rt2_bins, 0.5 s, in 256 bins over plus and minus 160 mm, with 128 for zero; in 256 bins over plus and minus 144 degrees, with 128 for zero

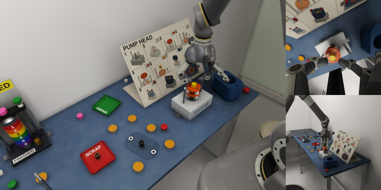R 542 -90 151, 1 3 -100, -23 -97 -4, 27, tips 0 -27 158, 30 123 158, 0 24 160, -30 123 159. Base. Camera -13 329 703, 70 -23 -68, -37 -92 -7

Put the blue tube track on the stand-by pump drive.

0 128 128 145 128 128 128 209 128 128 128 128 129 128 128 128 128 128 128 128 128 128 128
